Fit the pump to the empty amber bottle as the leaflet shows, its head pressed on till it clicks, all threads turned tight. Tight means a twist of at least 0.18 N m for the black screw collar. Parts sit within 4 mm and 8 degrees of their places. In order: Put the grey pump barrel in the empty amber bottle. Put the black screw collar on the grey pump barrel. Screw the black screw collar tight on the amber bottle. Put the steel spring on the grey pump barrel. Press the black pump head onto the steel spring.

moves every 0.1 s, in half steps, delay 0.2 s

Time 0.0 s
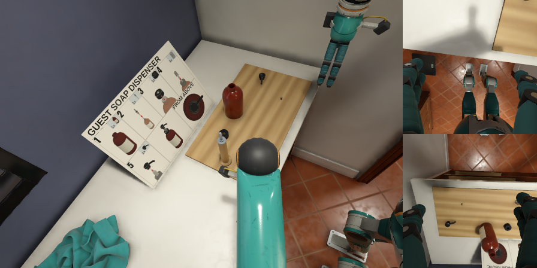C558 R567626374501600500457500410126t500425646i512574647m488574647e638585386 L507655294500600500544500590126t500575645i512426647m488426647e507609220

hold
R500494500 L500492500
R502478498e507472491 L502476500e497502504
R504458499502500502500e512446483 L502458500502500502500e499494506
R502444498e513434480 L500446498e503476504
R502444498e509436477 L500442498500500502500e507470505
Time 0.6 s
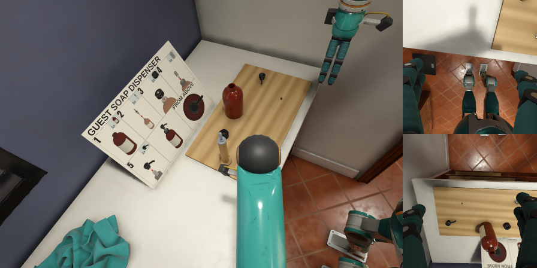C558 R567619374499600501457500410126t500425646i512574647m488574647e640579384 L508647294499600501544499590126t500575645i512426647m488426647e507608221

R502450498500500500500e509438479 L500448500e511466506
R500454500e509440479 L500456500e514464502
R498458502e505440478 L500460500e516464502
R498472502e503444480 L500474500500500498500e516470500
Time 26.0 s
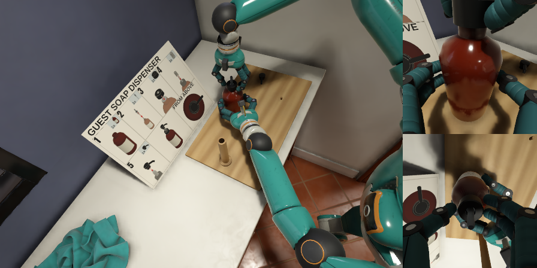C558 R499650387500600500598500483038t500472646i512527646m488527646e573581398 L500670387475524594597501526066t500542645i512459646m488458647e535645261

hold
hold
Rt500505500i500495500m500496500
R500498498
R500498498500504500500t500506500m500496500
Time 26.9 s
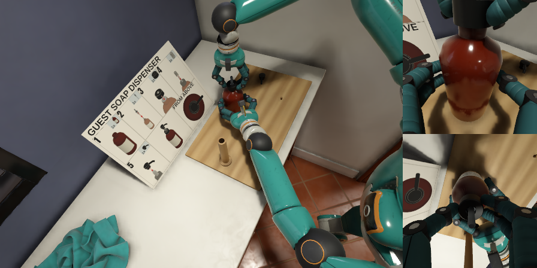C558 R499650387500600500597500476029t500477646i512522647m488523647e573580398 L500670387475524594597501526066t500542645i512459646m488458647e535645261

R500500500500598500500t500517494i500491496m500490496
R502500500500604500500t500518493i500488496m500488496
R502498500500606500500t500517494e502502502
R500498498500608500500
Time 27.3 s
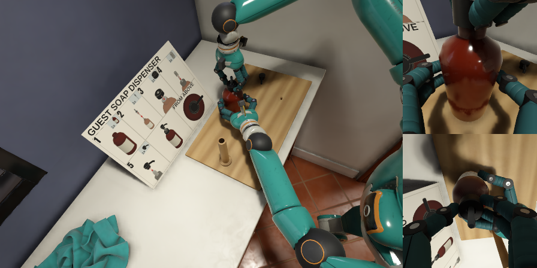C558 R499650387500600500567500426027t500478645i512522646m488522646e573579397 L500670387475524594597501526066t500542645i512459646m488458647e535645261

R500500500500608500500i500488496
R500500498500606502500
R500498498500606502500
R500498500498606500500
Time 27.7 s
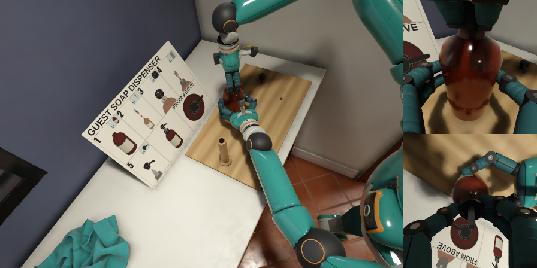C558 R500650387500600500483500402026t500479645i512522646m488522646e573579397 L500670387475524594597500526066t500542645i512459646m488458647e535645261

R500500500498608500500
R500500498500608500500
R500498498500606500500
R498498498500606502500
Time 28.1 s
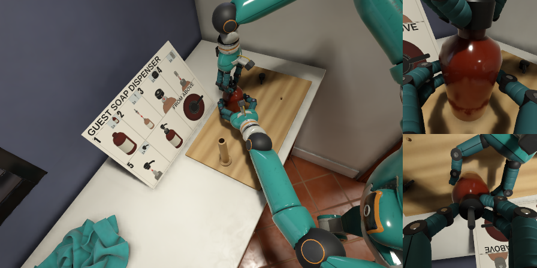C558 R500650387500600500423500437026t500479645i512522646m488522646e573577396 L500670387475524594597500526066t500542645i512459646m488458647e535645261

R498498500500606502500
R498498500500606500500e498498498
R498498500500606500500
R498500498500608502500
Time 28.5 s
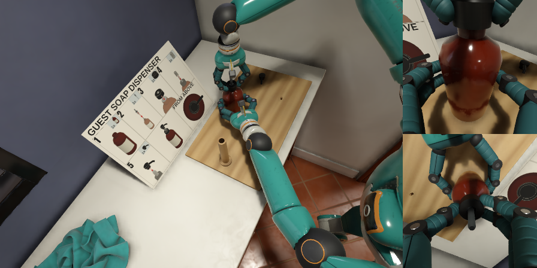C558 R500650387500600500401500512026t500479645i512522646m488522646e572576395 L500670387475524594597500526066t500542645i512459646m488458647e535645261

R498500498500608502500
R500498500498606500500
R498498502498606500500
R498500502500606500500
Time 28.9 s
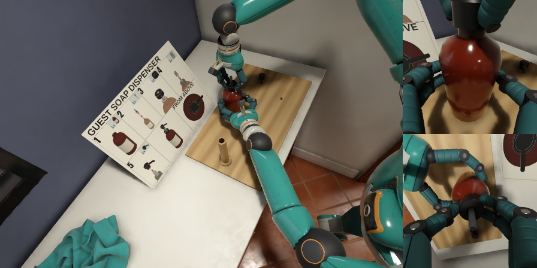C558 R500650387500600500448500585026t500479645i512522646m488522646e572574394 L500670387475524594597500526066t500542645i512459646m488458647e535645261

R500498500500606500500
R500498500500606500500
R500498500500608500500
R500498500500606500500
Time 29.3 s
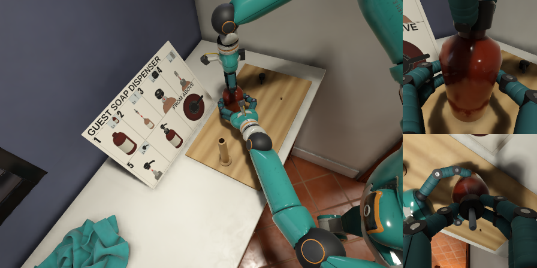C558 R499650387500600500516500599026t500479645i512522646m488522646e571572392 L500670387475524594597500526066t500542645i512459646m488458647e535645261

R500498500500604500500
R500498500500592500500
R500498500500574500500
R500498500500542500500 L500500500
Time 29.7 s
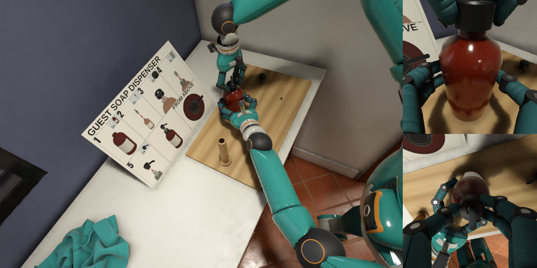C558 R499650387500600500585500552026t500479645i512522646m488522646e570568389 L500670387475524594597501526067t500542645i512459646m488458647e535645261

hold
hold
hold
hold
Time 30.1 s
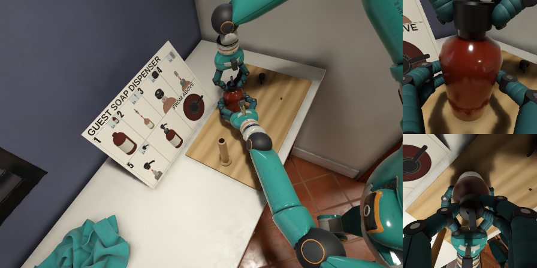C558 R499650387500600500593500536026t500479645i512522646m488522646e570567388 L500670387475524594597501526067t500542645i512459646m488458647e535645261

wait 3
Rt500508498i500493498m500494498
Rt500499500i500499500m500499500
Rt500499500i500502500m500502500
R500496500500494500500t500498500i500503500m500503500
R500498500500468500500t500497500i500504500m500504500
R502500498500442500500
R502500500502420500500t500497500
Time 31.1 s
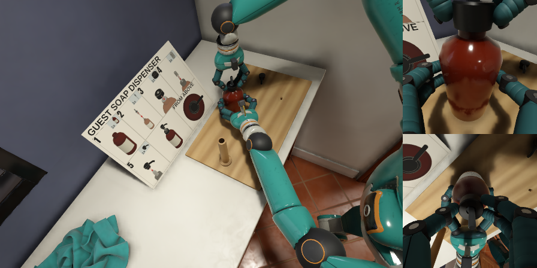C558 R499650387500600500591500541032t500476646i512524647m488525646e570568388 L500670387475524594597501526067t500542645i512459646m488458647e536645261

R500500498500404500500
R500500498500396500500t500498500i500501500
R502500500500396500500
R502500500500396500500
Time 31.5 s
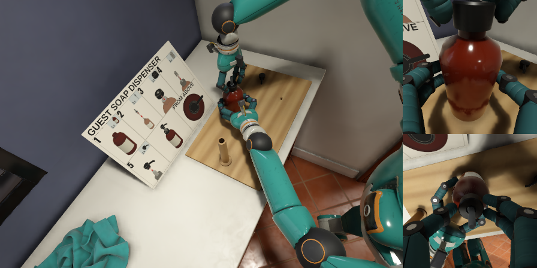C558 R499650387500600500549500587037t500473646i512526647m488527646e571571391 L500670387475524594597501526066t500542645i512459646m488458647e536645261

R502500500502396500500
R500500500502396500500
R500500498500396500500
R502500500500396500500
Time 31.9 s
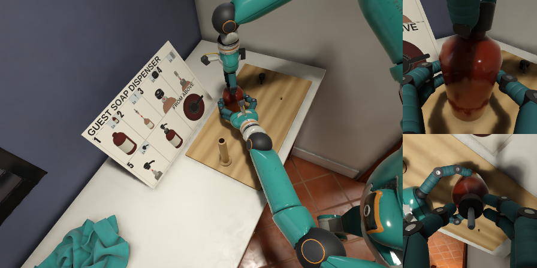C558 R500650387500600500472500596038t500472646i512527647m488527646e572574394 L500670387475524594597501526066t500542645i512459646m488458647e536645261

R502500500500396500500
R502500500500396498500
R500500500502396500500
R500500500502396500500
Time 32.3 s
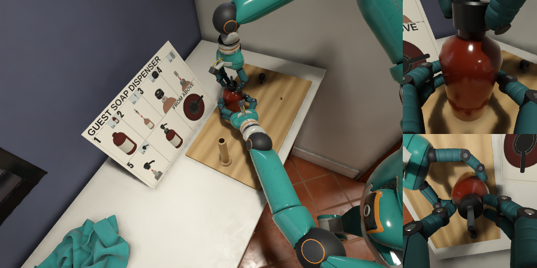C558 R500650387500600500412500548038t500472646i512527647m488527646e572576395 L500670387475524594597501526066t500542645i512459646m488458647e536645261

R502500500500396500500
R500500502500396500500
R500500502500396500500
R500500500500396498500 Lt500483498m500515498
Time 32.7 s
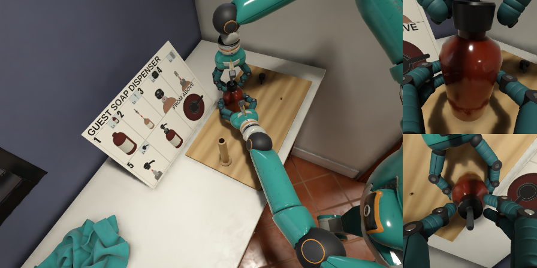C558 R500650387500600500407500463038t500472646i512527647m488527646e573577396 L500670387475524594597501526066t500542645i512459646m488458647e536645261

R500500500502396500500
R500500500502396500500
R500500502500396500500
R500500502500396500500e497512506
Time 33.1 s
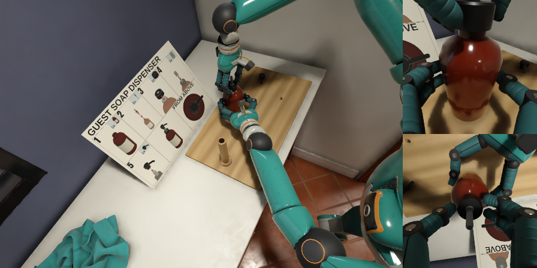C558 R500650387500600500461500408038t500472646i512527647m488527646e573578397 L500670387475524594597501526067t500543645i512459646m488458647e536645261

R500500500500396500500
R500500500502396500500
R498498500502396500500
R500500500500396500500
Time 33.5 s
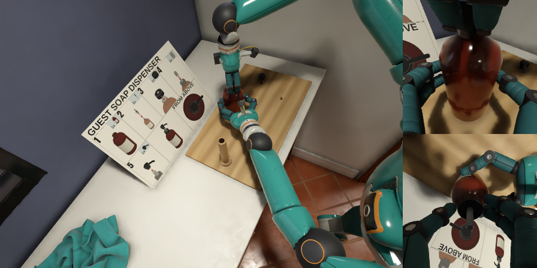C558 R500650387500600500529500404038t500472646i512527647m488527646e573580397 L500670387475524594597501526067t500543645i512459646m488458646e535645261

R500500498500398500500
R500500500500410500500
R500500500502428500500
R498500498502458500500
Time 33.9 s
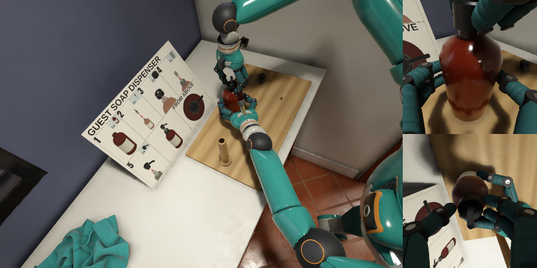C558 R500650387500600500587500451038t500472646i512527647m488527646e573580398 L500670387475524594597501526067t500543645i512459646m488458646e535645261

hold
R500498500
hold
Rt500505500i500496500m500496500
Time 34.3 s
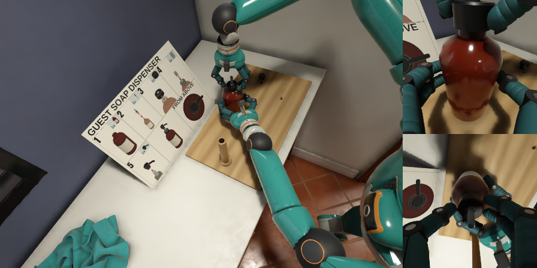C558 R499650387500600500597500475038t500472646i512527647m488527646e573580398 L500670387475524594597501526067t500543645i512459646m488458646e535645261

Rt500506500i500495500m500495500
Rt500506500i500495500
R500500500500504500500t500506500i500495500m500495500
R500500502500510500500t500500499i500499500m500495500
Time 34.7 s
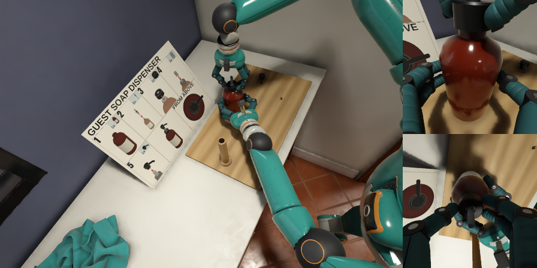C558 R499650387500600500597500475030t500476646i512523647m488523647e573580398 L500670387475524594597501526066t500543645i512459646m488458646e535645261

R500500502498532500500t500504498i500497499m500498499
R502500500498558500500t500510497i500492498m500494498
R502500500500580500500t500517494i500488496m500490496
R500500500500594500500t500518494i500487496m500488496
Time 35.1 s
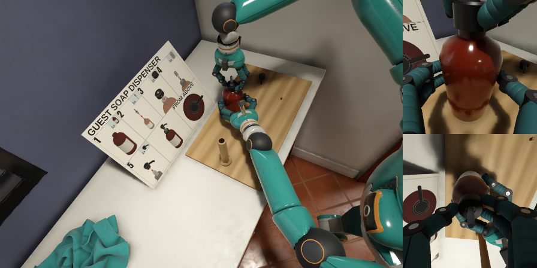C558 R499650387500600500584500445028t500477645i512522647m488522646e573580397 L500670387475524594597501526067t500543645i512459646m488458646e535645261

R500500500500600500500i500487496m500488496e500500500
R500500500500600500500
R502500500500600500500
R502500500500602500500
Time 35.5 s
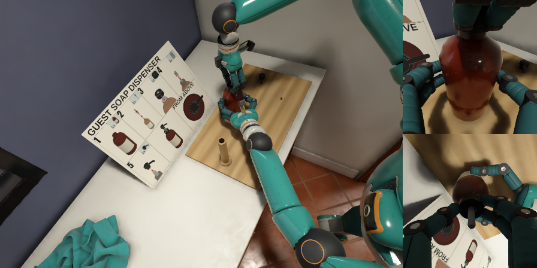C558 R500650388500600500533500406027t500478645i512522647m488522646e573580397 L500670387475524594597501526067t500543645i512459646m488458646e535645261

R500500500498602500500
R500500500498600502500
R500500500500600500500
R502500500500602500500
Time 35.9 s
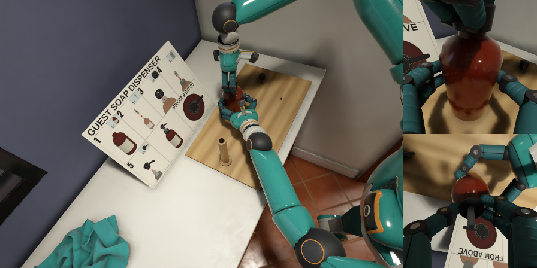C558 R500650388500600500459500409027t500478645i512522647m488522646e573578397 L500670387475524594597500526066t500543645i512459646m488458646e535645261

R500500498500602500500e502500500
R500500498500600500500
R500500500500600500500
R500500500500602500500
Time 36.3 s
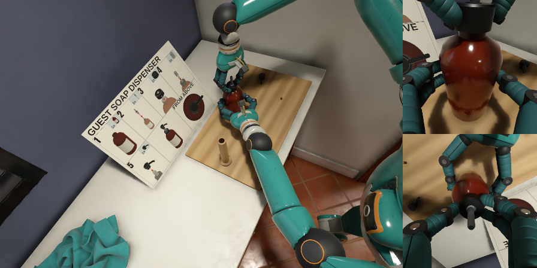C558 R500650387500600500407500462027t500478645i512522647m488522646e573578396 L500670387475524594597500526067t500543645i512459646m488458646e535645261

R500500498500602500500
R500500498500600502500
R500500500500600502500
R500500500500602500500
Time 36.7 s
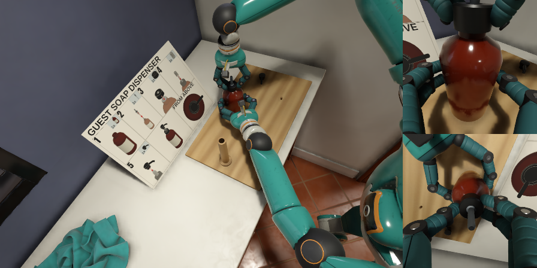C558 R500651387500600500407500537027t500478645i512522647m488522646e573576395 L500670387475524594597500526067t500543645i512459646m488458646e535645261

R498500500500602500500
R498500500500598500500e498498498
R500500500500586500500
R500500500500572502500
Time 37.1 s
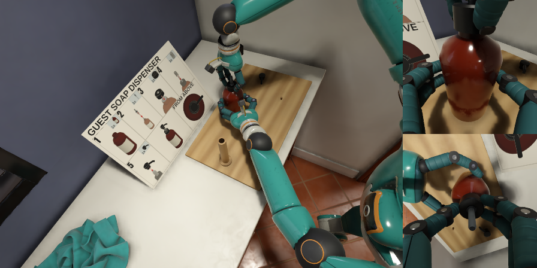C558 R500651387500600500458500591027t500478645i512522647m488522646e572574394 L500670387475524594597500526067t500543645i512459646m488458646e535645261

R500500500500556502500
R500500500500544500500
R500500500500538500500
R498500500500536500500
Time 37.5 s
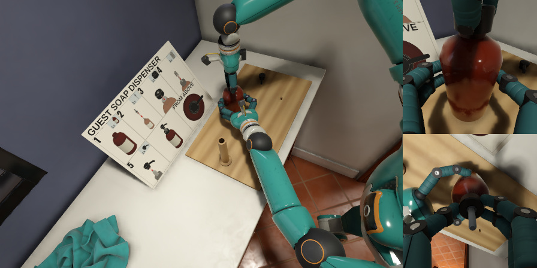C558 R500651387500600500502500600027t500478645i512522647m488522646e572573393 L500670387475524594597501526067t500543645i512459646m488458646e535645261

R500500500500536500500
R500500502500536500500
R500500502500528500500
R500500500500492500500 L500500500500500500500
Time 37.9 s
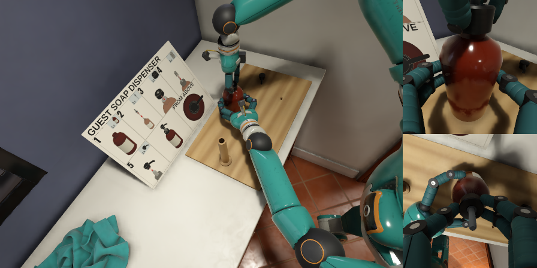C558 R500651387500600500528500596027t500478645i512522647m488522646e572572392 L500670387475524594597501525067t500543645i512459646m488458647e535645261

hold
hold
hold
hold
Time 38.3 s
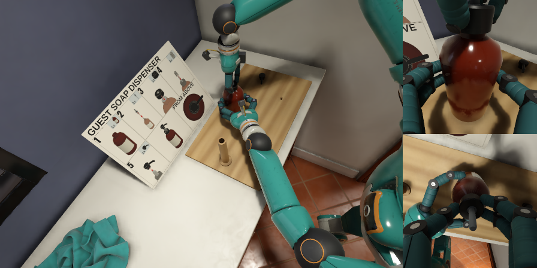C558 R500651387500600500524500597027t500478645i512522647m488523646e572573393 L500670387476524594597501525067t500543645i512459646m488458646e535644261

R500500500500500500500t500511497i500491498m500491498 Lt500488499i500510499m500509499
Rt500502499i500498499m500498499 Lt500497500i500502500m500502500
Rt500499500i500501500m500501500 Lt500501500i500499500m500499500
R500498500t500498500i500502500m500503500 Lt500502500i500498500m500498500
R500486500t500497500i500504500m500504500 L500500498t500503500i500497500m500497500
R500470500t500497500i500504500m500504500 L501498496t500505500i500494500m500495500
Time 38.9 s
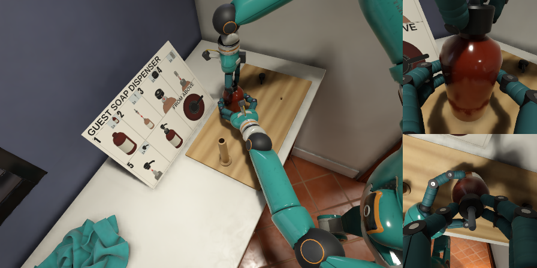C558 R500651387500600500524500597031t500476646i512523647m488524646e572573393 L500670387475524594597501525070t500545645i512458646m488457647e535645261

R503446496t500497500m500501500 L504496484t500507500i500492500m500493500
R506428489 L506494471t500505500i500494500m500495500
R516432472500490500500m500500501 L510490459
R528446455500476500500m500501500 L510484453
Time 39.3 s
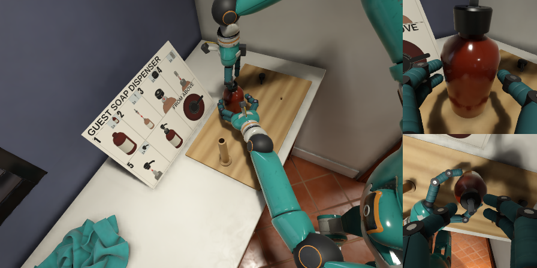C558 R500640386500600500524500597037t500472646i512527647m488527646e574571392 L501669383475524594597501525083t500551645i512451647m488451647e534649256

R540456457500448498500t500499500 L504474454500498500500
R549460464500422498500 L497462461
R555470467500406498500 L488448470500496500500
R555484465500398498500 L479436475500494500500
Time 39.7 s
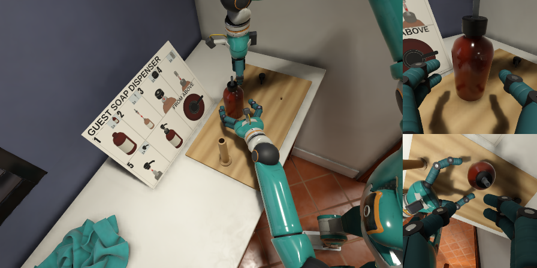C558 R509629377500600500487500599039t500472646i512527647m488528646e581572396 L502663374474524594596501526084t500551645i512450647m488450647e530654245

R546506458500396498500 L473432474500494500500
R535528452500396500500 L469436474500494500500
R522546453500396500500 L462450467500494500500
R512556455500394498500 L455462460500494500500
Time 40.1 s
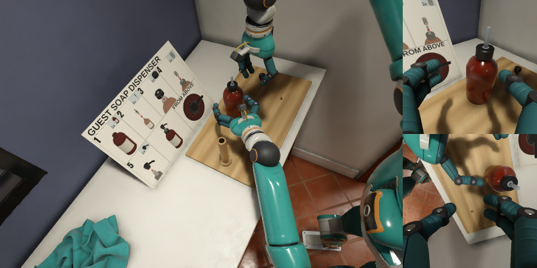C558 R519630368499600500421499561039t500471646i512527647m488528646e586578401 L497649368470524592595501531084t500551645i512450647m488450647e525650241

R506562456500394498500 L446476452500494500500
R500564458500396500500 L442484448502496500500
R497566459500396500500e474488486 L440488448502496500500
R495566461500394500500 L440486448500496500500
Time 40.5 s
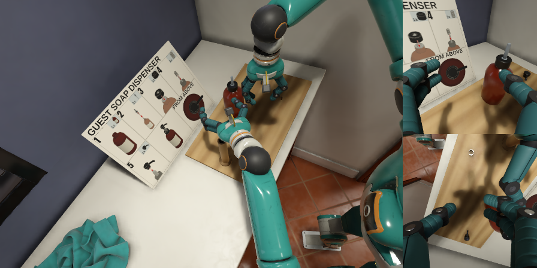C558 R521645358500600501403500476039t500471646i512527647m488528646e583576399 L484643356466524591594501535084t500551645i512450647m488450647e520646233

R495568463500394500500 L442488450500496500500
R493568465500394500500 L446490452500496500500
R490568466500394500500 L459492462
R488568466500396500500 L471494474500498500500
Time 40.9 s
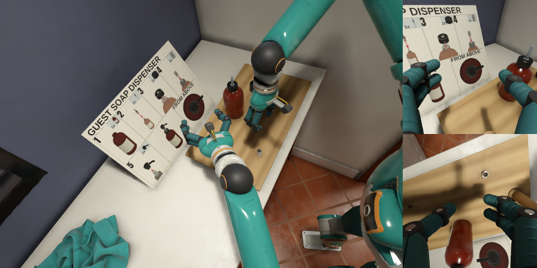C558 R520658350500600501442501419039t500471646i512527647m488528646e574572394 L473640346463524590593501538084t500551645i512450647m488450647e516641223

R490566466500400500500 L485498488
R490560470500406502500
R493546477498428500500
R496528485500454500500
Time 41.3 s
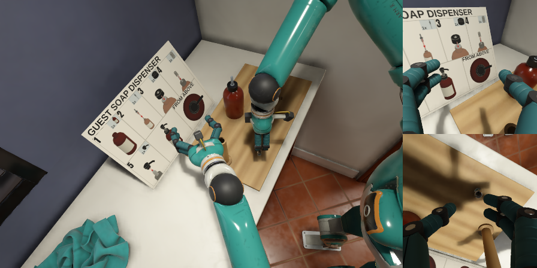C558 R518672343500600501514501401039t500471646i512527647m488528646e562572386 L469640343462524589592501539084t500551645i512450647m488450647e515639221

R499512494500478502500
hold
hold
hold
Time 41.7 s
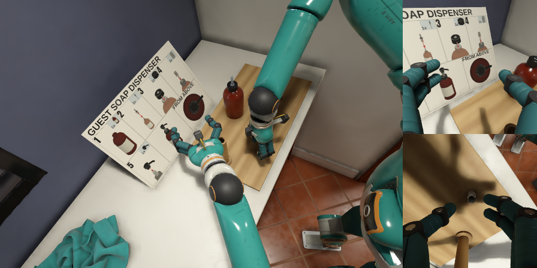C558 R517676341500600500535500406039t500471646i512527647m488528646e559573385 L469640343462524589592501539084t500551645i512450647m488450647e515639221

hold
hold
hold
R498502502
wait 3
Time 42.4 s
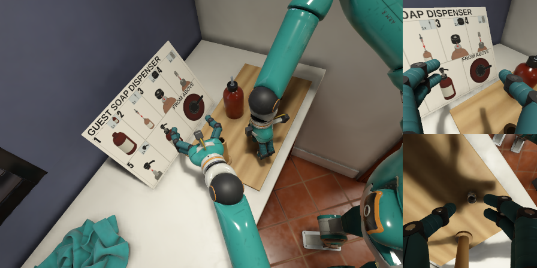C558 R517676341500600500534500406039t500471646i512527647m488528646e559574385 L469640343462524589592501539084t500551645i512450647m488450647e515639221

R502506500t500506500i500494500m500495500e499510506
R504512499e497514508
R504518499t500506500e493516505
R502520498t500506500i500494500m500495500e492516503
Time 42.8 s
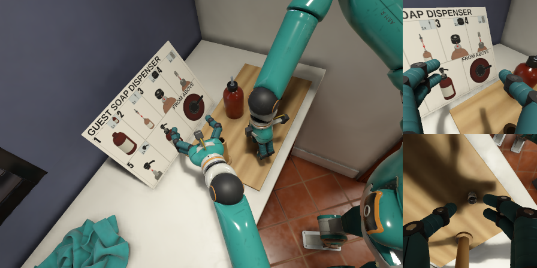C558 R517678341500600500534500406030t500476646i512523647m488524646e559575386 L469640343462524589592501539084t500551645i512450647m488450647e515639221

R502524500500500498500t500506500i500494500m500496500
R502522500t500506500i500494500m500496500
R500516500t500506500i500494500m500496500
R500512500t500506500i500494500m500496501
